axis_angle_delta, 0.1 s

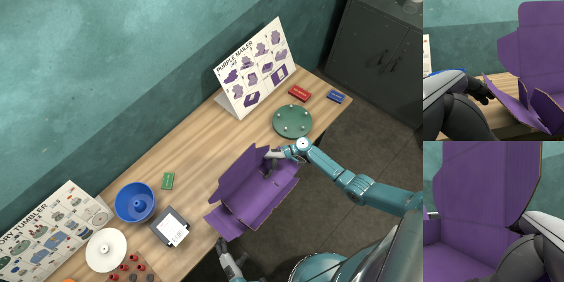R 621 -85 827, -1 82 -57, 84 32 44, 68, tips 24 8 124, 21 93 126, 4 89 126. L 473 218 866, 37 -60 -70, -92 -16 -36, 89, tips 15 6 125, 21 -98 125, 4 -99 125. Base. Camera 327 288 2067, 39 -24 -89, -69 -71 -11

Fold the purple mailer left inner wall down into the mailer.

right position: -0.1 0.1 -0.8; rotation: -0.91 -0.38 -0.16 0.3; gripper: 7.2; thumb: -0.8 -0.3 0.0; index: 0.0 -0.1 0.0; middle: 0.0 0.0 0.0
left position: 0.1 0.0 -0.1; rotation: 0.72 0.07 0.69 0.5; gripper: 8.9; thumb: 0.0 -0.1 0.0; index: 0.0 -0.1 0.0; middle: 0.0 0.0 0.0
